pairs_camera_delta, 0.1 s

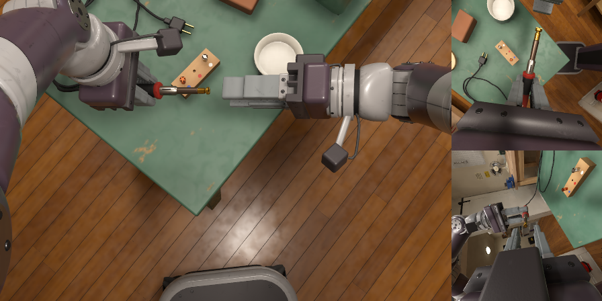R 13 -76 668, -96 -3 26, 26 16 95, 31. L -112 -83 697, 25 17 95, -7 99 -15, 19. Camera 824, 0 -16 -99

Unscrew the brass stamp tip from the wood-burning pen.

R: position x=+0 y=+0 z=+1 rotation rx=-23.6 ry=-1.0 rz=+6.6 | L: position x=+0 y=+0 z=+0 grip=-19
